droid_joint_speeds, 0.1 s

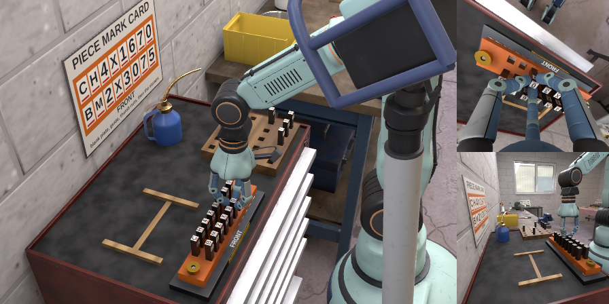R joints -10 -10 129 1 52 -81, 293 61 95, 0 3 -100, -2 100 3, 11, tips 0 -12 146, 13 7 147, -12 7 147. Torso joints 266. Base. Camera -55 838 933, 32 -70 -64, -92 -40 -2

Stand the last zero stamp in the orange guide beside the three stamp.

[0.00, -0.02, 0.01, 0.00, 0.00, 0.00, 1.00, 0.000, 0.000, 0.000, 0.047, 0.014, 0.026, -0.048, 0.013, 0.028, 0.000, 0.000, 0.000, 0.00]
